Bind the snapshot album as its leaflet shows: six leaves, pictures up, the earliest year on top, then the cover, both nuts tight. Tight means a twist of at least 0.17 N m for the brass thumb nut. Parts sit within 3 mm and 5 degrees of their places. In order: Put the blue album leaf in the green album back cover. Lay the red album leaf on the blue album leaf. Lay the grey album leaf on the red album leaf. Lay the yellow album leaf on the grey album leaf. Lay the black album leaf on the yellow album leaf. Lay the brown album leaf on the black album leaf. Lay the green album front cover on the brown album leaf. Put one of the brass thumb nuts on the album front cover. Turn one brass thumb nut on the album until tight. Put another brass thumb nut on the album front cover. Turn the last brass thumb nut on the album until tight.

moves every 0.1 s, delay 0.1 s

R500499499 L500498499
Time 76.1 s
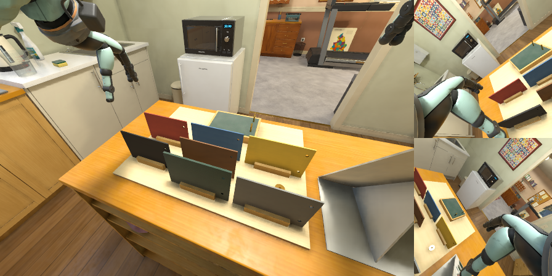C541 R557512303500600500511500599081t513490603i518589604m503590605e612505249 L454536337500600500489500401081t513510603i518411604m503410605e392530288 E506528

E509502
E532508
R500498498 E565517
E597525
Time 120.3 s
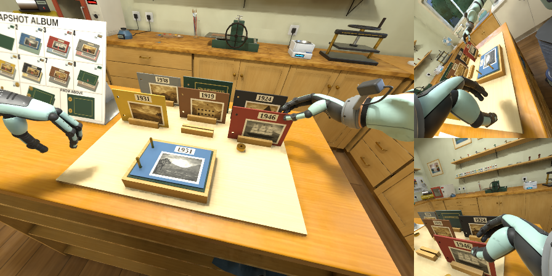C541 R553556342420557519521498598019t513524604i520555605m505555605e627526251 L429560312500600500409500459036t513485604i520437605m506436605e375543245 E490523

R496514499t500504500i500495500m500495500
R498507499t500504500i500494500m500495500
Rt500504500i500494500m500495500
R500499499t500505500i500494500m500495500
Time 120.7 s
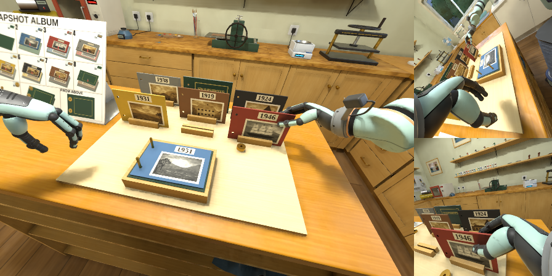C541 R552561342420557519522498598007t513529605i520548606m505548605e627528253 L429560312500600500409500459036t513485604i520437605m506436605e375543245 E490523

Rt500505500i500494500m500495500
Rt500505500m500495500
Rt500506498i499496498m500498498
Rt502518492i497491495m499493495
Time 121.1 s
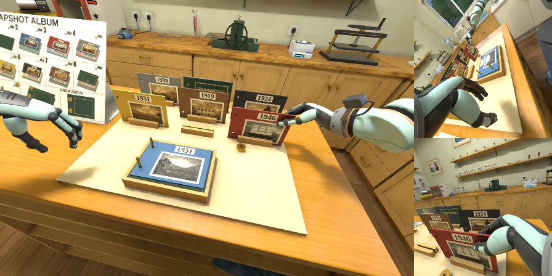C541 R552561342420557519522498598001t513531605i520544606m505545606e627528253 L429560312500600500409500459036t513485604i520437605m506436605e375543245 E490523

Rt503528485i496486493m499488492
Rt504530483i496485492m499487492
Ri496484492m500486492
Rt504528485
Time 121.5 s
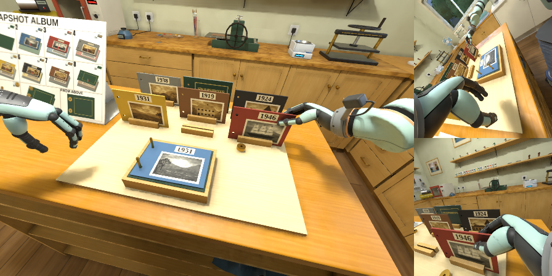C541 R552561342420557519522498598000t513534604i520544605m504544604e627528253 L429560312500600500409500459036t513485604i520437605m506436605e375543245 E490523

R500496498
R500488498t504528484
R500479499
R500475499
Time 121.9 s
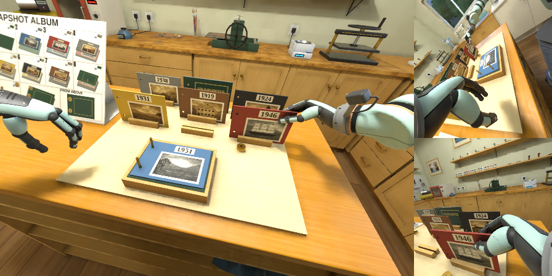C541 R552558342420558519522498598000t513534604i521543605m504544604e627527252 L429560312500600500409500459036t513485604i520437605m506436605e375543245 E490523

R500476498
R500485498
R500494499
hold
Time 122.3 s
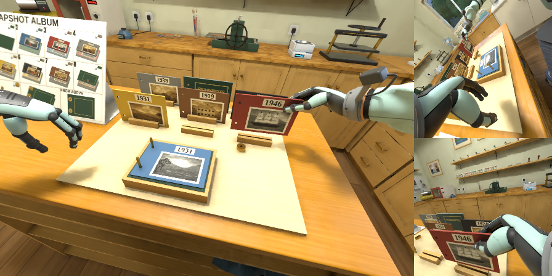C541 R552551342420558519522498598000t513534604i521543605m504544604e627526252 L429560312500600500409500459036t513485604i520437605m506436605e375543245 E490523

hold
R498493495493501502500
R496488490486501504500
R495486488484501504500
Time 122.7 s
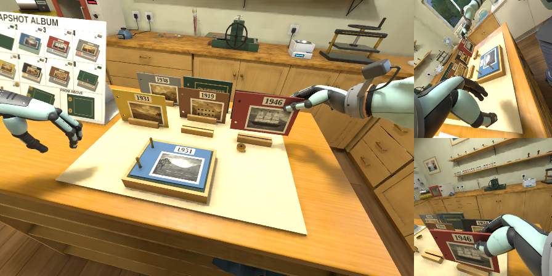C541 R551548340419557514523509597000t513534604i521543605m504544604e627526252 L429560312500600500409500459036t513485604i520437605m506436605e375543245 E490523

R494485488483501504500
R492487488482500504500
R490489489483500503500
R487491490483501503500
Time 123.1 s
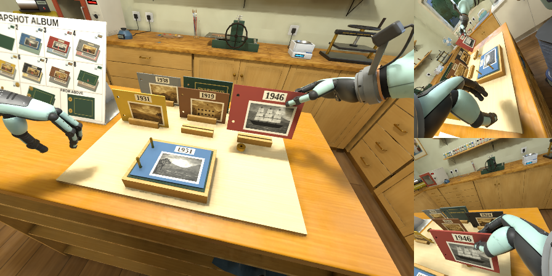C541 R547543335416554500523536591000t513534604i521543605m504544604e626529258 L429560312500600500409500459036t513485604i520437605m506436605e375543245 E490523

R484494490483501503500
R479497491482501502500e489508529
R475500492482501501500e485506532
R471503493483501501500
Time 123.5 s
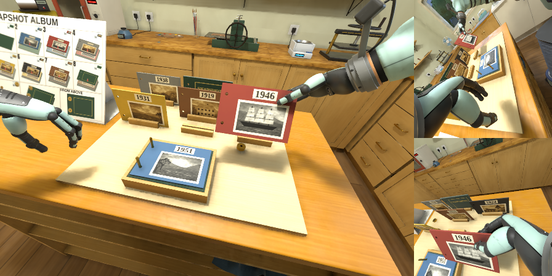C542 R538542331414550487523560577000t513534604i521543605m504544604e622531269 L429560312500600500409500459036t513485604i520437605m506436605e375543245 E490523

R470504493483501501500i495483491m500487492
R470505493482500501500
R469505493483500501500
R470505493483501501500
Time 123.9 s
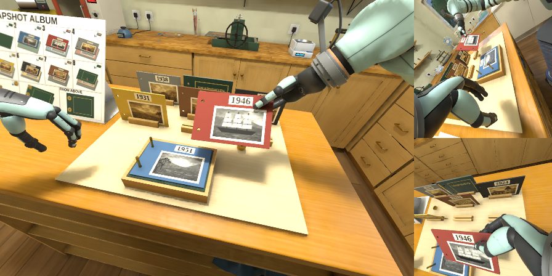C542 R525544328413543475523579558000t513534604i519544605m504544604e613533282 L429560312500600500409500459036t513485604i520437605m506436605e375543245 E490523

R471506493483502501500
R472507493483501502500
R473508493482501502500
R476510493482502502500
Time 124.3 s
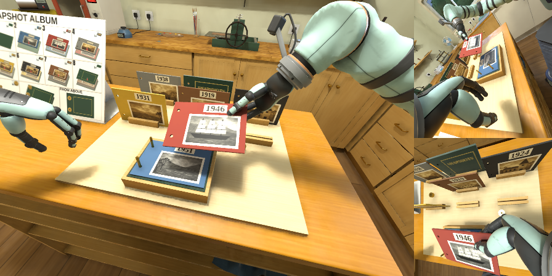C542 R513547325412535467522590537000t513534604i519544605m504544604e606535289 L429560312500600500409500459036t513485604i520437605m506436605e375543245 E490523

R477512493483502502500
R479513493483501502500
R481513493483501502500
R483513493485501502500
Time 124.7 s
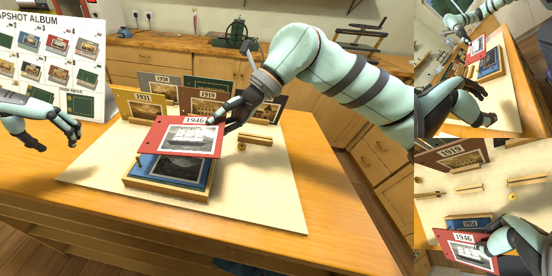C542 R503553322411523461521597510000t513534604i519544605m504544604e598541296 L429560312500600500409500459036t513485604i520437605m506436605e375543245 E490523

R487512494488501502500
R493508496494501502500
R498505498
hold
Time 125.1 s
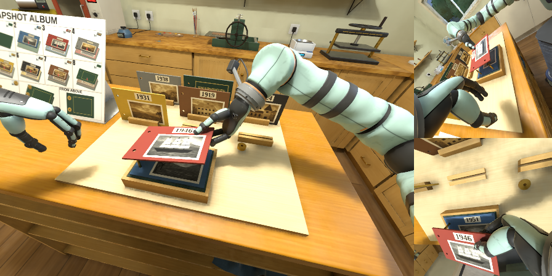C542 R498558320410515459518598496000t513534604i519544605m504544604e594546299 L429560312500600500409500459036t513485604i520437605m506436605e375543245 E490523

hold
hold
R501502500503500501500
R502504500506500502500
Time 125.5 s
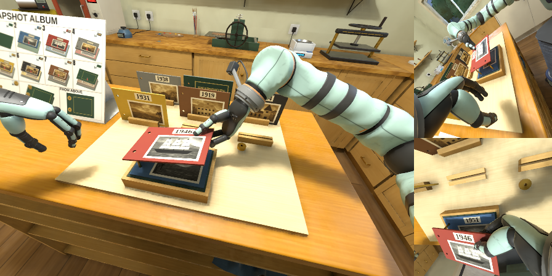C542 R498558321410515460518598497000t513534604i519544605m504544604e594547299 L429560312500600500409500459036t513485604i520437605m506436605e375543245 E490523

R502505499
R501504499
R500504499
R500503499
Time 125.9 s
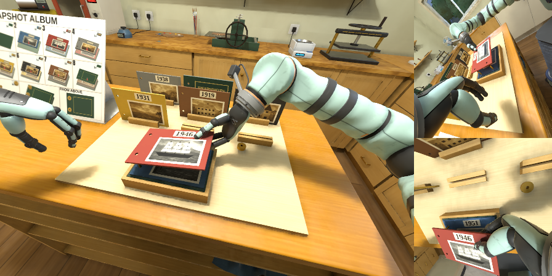C542 R498561321410516460516599501000t513534604i519544605m504544604e595548298 L429560312500600500409500459036t513485604i520437605m506436605e375543245 E490523

R501502499
R501503498
R501503498
R501503499
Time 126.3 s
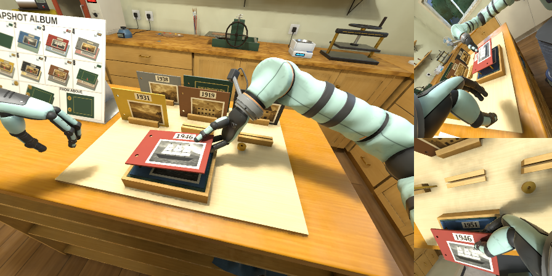C542 R498563321410516460516599501000t513534604i519544605m504544604e596549298 L429560312500600500409500459036t513485604i520437605m506436605e375543245 E490523

Rt503527485m500488493
R500500499
hold
hold
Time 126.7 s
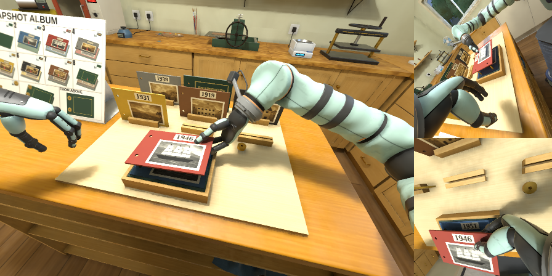C542 R498564321410516460516599501000t512534604i519544605m502544604e596550298 L429560312500600500409500459036t513485604i520437605m506436605e375543245 E490523

R501494499
R501490499
R501489498
R501490498
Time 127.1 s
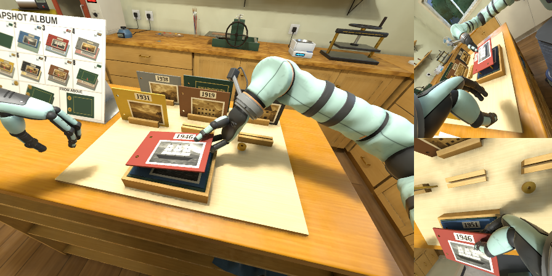C542 R498561321410516460517599501000t512534604i518544605m502544604e595548298 L429560312500600500409500459036t513485604i520437605m506436605e375543245 E490523

R501493499
hold
hold
R502495499
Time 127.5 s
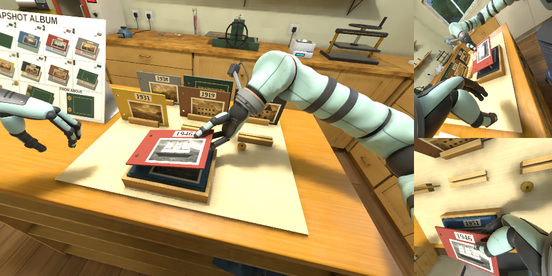C542 R498560321410516460517599501000t512534604i518544605m502544604e595548299 L429560312500600500409500459036t513485604i520437605m506436605e375543245 E490523

R502491499
R501489498
R501490498
R501494499
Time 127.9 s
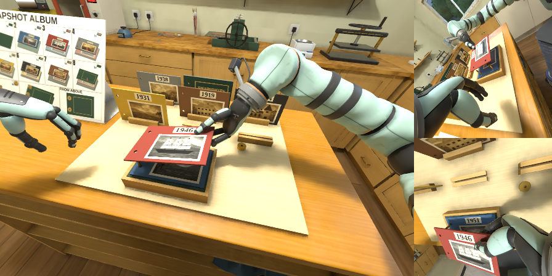C542 R498556321410516460517599501000t512534604i518544605m502544604e595546299 L429560312500600500409500459036t513485604i520437605m506436605e375543245 E490523

hold
R500498499
Rt502528485i497482491m502487493
hold
hold
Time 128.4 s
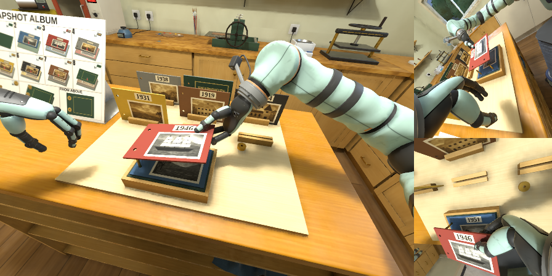C542 R498556321410516460517599501000t512534604i519544605m503544604e595546299 L429560312500600500409500459036t513485604i520437605m506436605e375543245 E490523

R500504499501500502500
R500509499501501503500
R501510499501501503500
R501509499
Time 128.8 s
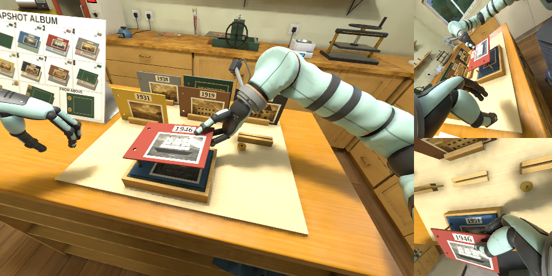C542 R498558321409514461514599502000t511534604i519543605m504544605e596548298 L429560312500600500409500459036t513485604i520437605m506436605e375543245 E490523

R501506499500500500500
R500503499
R500503499
R500503499
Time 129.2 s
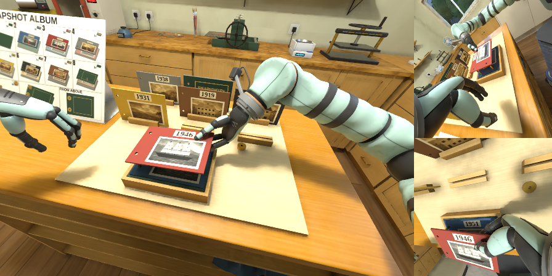C542 R498562321409513461513599502000t511534604i519543605m504544605e596550298 L429560312500600500409500459036t513485604i520437605m506436605e375543245 E490523

R501503499
R501503499
R501502499
hold
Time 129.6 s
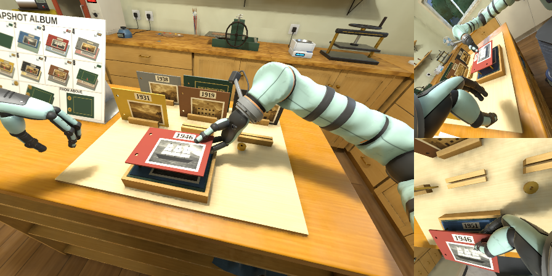C542 R498564321409513461513599502000t511534604i519543605m504544605e597551298 L429560312500600500409500459036t513485604i520437605m506436605e375543245 E490523

hold
hold
R500494499
R500490499
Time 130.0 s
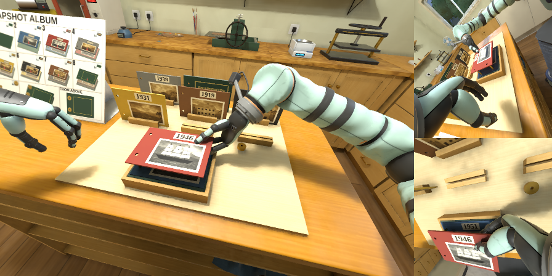C542 R498563321409513461513599502000t511534604i519543605m504544605e596551298 L429560312500600500409500459036t513485604i520437605m506436605e375543245 E490523

R500489498
R501490499
R501494499
hold
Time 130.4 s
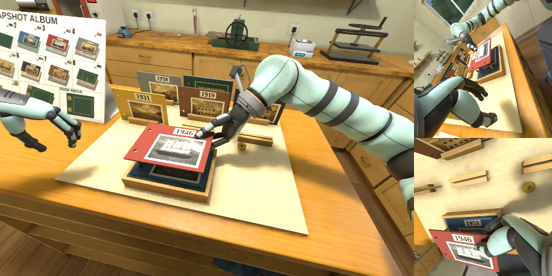C542 R498560321409513461513599502000t511534604i519543605m504544605e596549298 L429560312500600500409500459036t513485604i520437605m506436605e375543245 E490523

hold
R500497499495499496500
R500496499492498493500
R499497499494498496500
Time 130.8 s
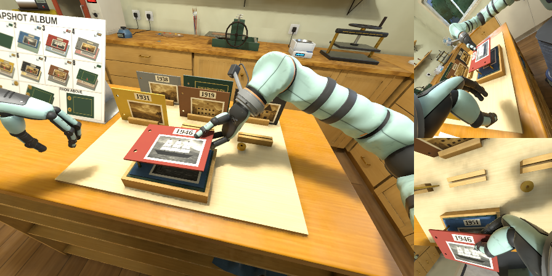C542 R498560321410515460517598498000t511534604i519543605m504544605e595548299 L429560312500600500409500459036t513485604i520437605m506436605e375543245 E490523

R500498499498499499500
hold
Rt504528485
hold
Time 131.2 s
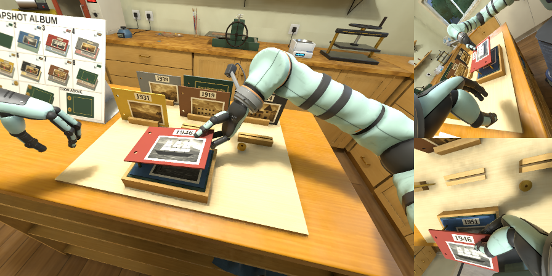C542 R498560321411516458520598495000t511534604i519543605m504544605e593547300 L429560312500600500409500459036t513485604i520437605m506436605e375543245 E490523

hold
R500500498499500499500
R500502498
R501502499
R501502499
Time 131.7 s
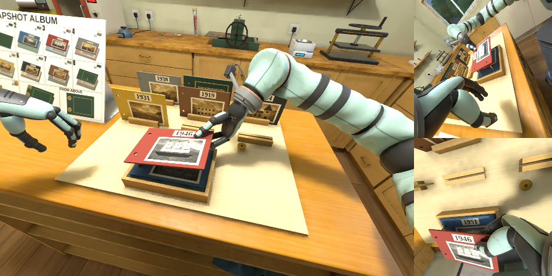C542 R498560321411516458521598494000t511534604i519543605m504544605e593547300 L429560312500600500409500459036t513485604i520437605m506436605e375543245 E490523

R501502499
R501503499
R500503499
R500503499
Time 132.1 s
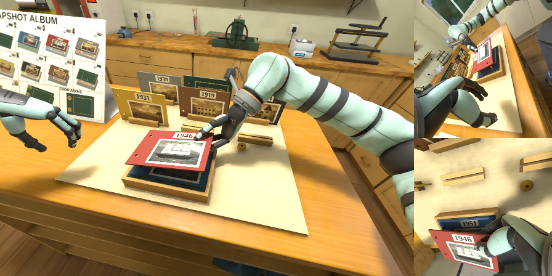C542 R498562321411516458521598494000t511534604i519543605m504544605e593548300 L429560312500600500409500459036t513485604i520437605m506436605e375543245 E490523

R501503499
R501502498
hold
hold
